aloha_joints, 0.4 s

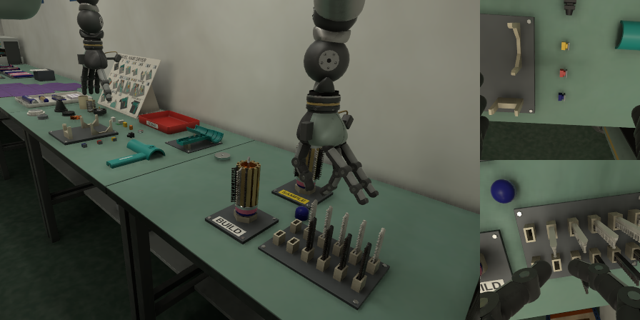R joints 94 61 -124 99 -63 -7 -142, 459 -425 132, -2 -9 -100, -2 -100 9, 14, tips 0 -17 145, 23 100 132, 0 15 147, -23 102 129. L joints -47 120 9 115 -44 3 -139, 401 436 182, 0 0 -100, 0 -100 0, 126, tips 0 76 145, 23 -74 147, 0 -74 147, -23 -74 147. Torso joints 829. Base. Camera -48 -697 404, 67 64 -38, 70 -71 4
[-0.822, 2.100, 0.159, 2.005, -0.770, 0.047, -2.419, 1.00, 0.000, 0.076, 0.145, 0.023, -0.074, 0.147, 0.000, -0.074, 0.147, -0.023, -0.074, 0.147, 1.637, 1.071, -2.171, 1.736, -1.100, -0.115, -2.477, 0.11, 0.000, -0.017, 0.145, 0.023, 0.100, 0.132, 0.000, 0.015, 0.147, -0.023, 0.102, 0.129, 0.829, 0.000, 0.000, 0.000]

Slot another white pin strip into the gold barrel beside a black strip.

[-0.805, 2.098, 0.155, 2.011, -0.779, 0.052, -2.419, 1.00, 0.000, 0.076, 0.145, 0.023, -0.074, 0.147, 0.000, -0.074, 0.147, -0.023, -0.074, 0.147, 1.651, 1.066, -2.214, 1.740, -1.057, -0.123, -2.490, 0.12, 0.000, -0.017, 0.145, 0.023, 0.104, 0.128, 0.000, 0.015, 0.147, -0.023, 0.102, 0.130, 0.825, 0.000, 0.000, 0.000]
